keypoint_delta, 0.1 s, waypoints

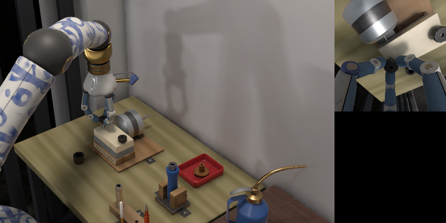R -181 849 1274, 0 100 0, -41 0 -91, 18, tips 0 -16 146, 16 9 146, -14 8 146. Base. Camera 950, 0 55 84, 100 0 0

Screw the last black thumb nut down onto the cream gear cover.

R500502500496499486504499515t500513494i483490491m516491491 B500500500
